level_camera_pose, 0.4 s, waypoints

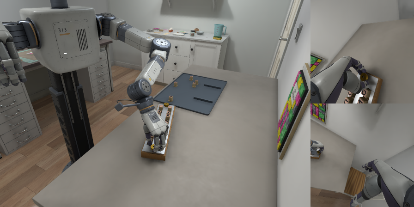R -348 173 446, 0 100 0, 73 0 -69, 96, tips 15 -12 123, 21 106 124, 4 106 125, -13 107 122, -28 104 102. L -4 520 567, 0 100 0, -63 0 78, 24, tips 16 -27 124, 24 -65 125, 6 -68 125, -10 -40 66, -21 -39 59. Base. Camera 1434, 0 50 86, 100 -1 0
R413543362500600500573500431096t500500500i500500500m500500500r500500500l500500500 L499630392500600500437500578024t500500500i500500500m500500500r500500500l500500500 B500500500

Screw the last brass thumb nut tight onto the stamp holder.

L499630391500600500400500505029t500503500i500496500r500500501l500500501
